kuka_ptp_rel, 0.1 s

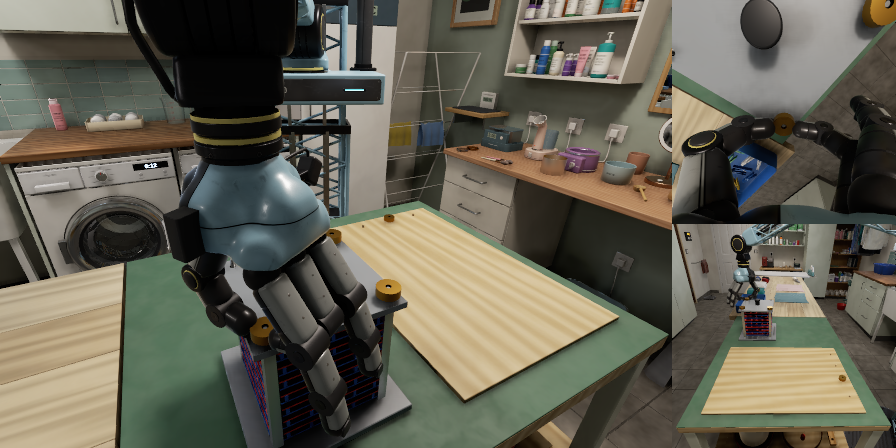R joints 10 67 19 52 -19 64 -49, 961 -29 173, 0 1 -100, 56 83 1, 20, tips 0 -23 156, 30 95 176, 0 20 156, -30 94 176. Torso joints 701. Base. Camera 1213 17 413, -90 7 -44, 7 100 1

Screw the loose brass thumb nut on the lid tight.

PTP_REL {A1 -0.88, A2 -0.22, A3 -1.97, A4 -0.02, A5 1.80, A6 -0.12, A7 8.78}
GRIP(4.9)
